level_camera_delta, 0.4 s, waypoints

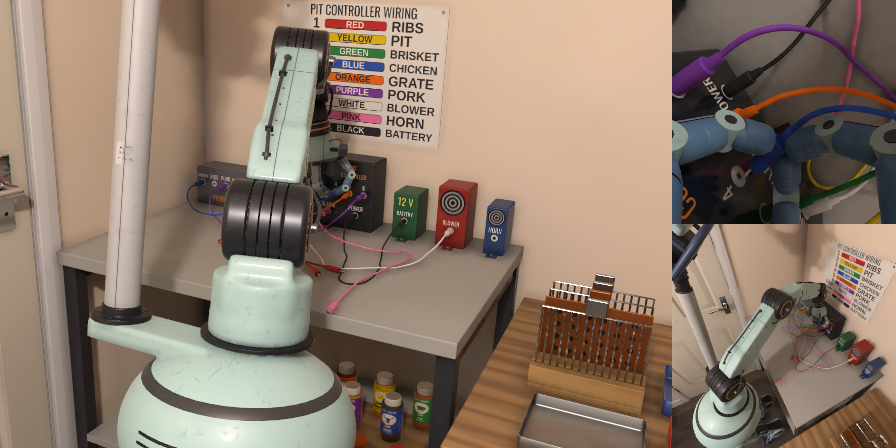R 6 441 1613, 23 97 -4, -97 23 -7, 7, tips 0 -15 132, 7 6 130, -8 6 131. Base. Camera 529, 1 30 95, 100 -4 0

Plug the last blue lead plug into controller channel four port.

R503500507501500502493t500509494i499493497m500491497 B500500500
